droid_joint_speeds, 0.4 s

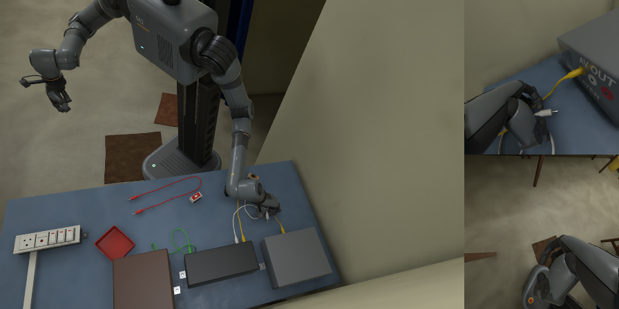R joints 12 49 -27 132 50 -110 148, 438 -192 169, 7 56 -83, -6 -82 -56, 6, tips 17 30 108, 25 62 109, 6 44 75, -13 40 67. L joints -24 15 30 96 -9 -91 123, 164 639 2, 16 14 -98, 87 -48 8, 6, tips 18 -31 106, 25 -62 107, 6 -44 73, -13 -40 65. Torso joints 723. Base. Camera 659 653 1049, -50 -24 -83, -62 77 15

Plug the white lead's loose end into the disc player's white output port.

[0.00, 0.00, 0.00, 0.00, 0.00, 0.00, 0.00, 0.94, 0.000, 0.000, 0.000, 0.000, 0.000, 0.000, 0.000, 0.000, 0.000, 0.000, 0.000, 0.000, -0.14, -0.06, -0.07, 0.07, -0.04, 0.29, 0.25, 1.00, -0.002, -0.003, 0.001, -0.001, 0.002, 0.002, 0.000, 0.000, -0.002, 0.000, 0.000, 0.001, 0.001, 0.000, 0.000, 0.000]
